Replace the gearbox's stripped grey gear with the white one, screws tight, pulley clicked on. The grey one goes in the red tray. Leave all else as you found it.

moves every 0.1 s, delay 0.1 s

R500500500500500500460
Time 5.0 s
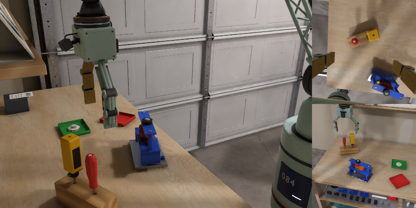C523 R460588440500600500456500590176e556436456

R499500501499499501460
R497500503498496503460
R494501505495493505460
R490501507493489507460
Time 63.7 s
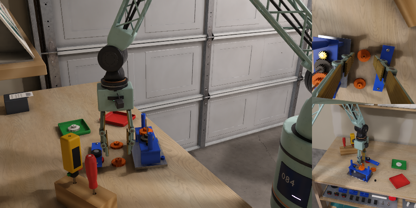C523 R464640489499600500401499484065e529456482

R510453509
R519457516
R528469525
R534481531
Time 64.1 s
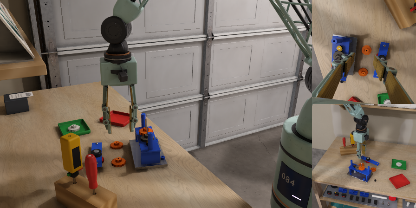C523 R469619493499600500401499484065e545443483

R537492533
R537497532
R529500526
R519501517
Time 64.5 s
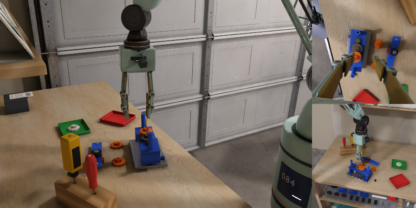C523 R485613506498600499401498484065e557436490

R509501508
R503500503
hold
hold
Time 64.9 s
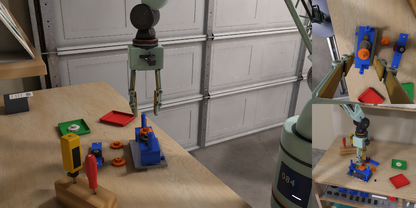C523 R490613510499600499401499484065e560435492

R500510501
R500521501
R499534501
R500540500
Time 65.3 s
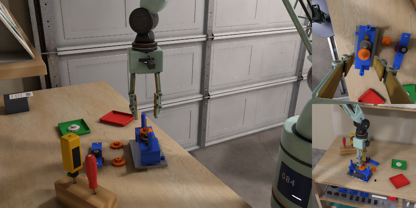C523 R490616510500600500401500484065e556437493

R500534500
R501521500
R501508500
hold
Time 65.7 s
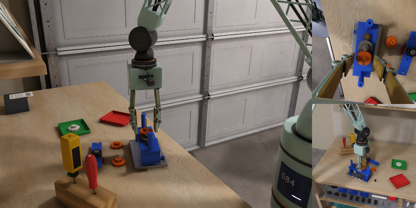C523 R490632511501600500401500484065e546445495

hold
R500499500500500500470
R500500500
hold
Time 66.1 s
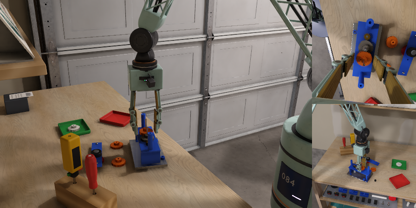C523 R490632511500600500401500484065e546445495

hold
hold
hold
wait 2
R500491500
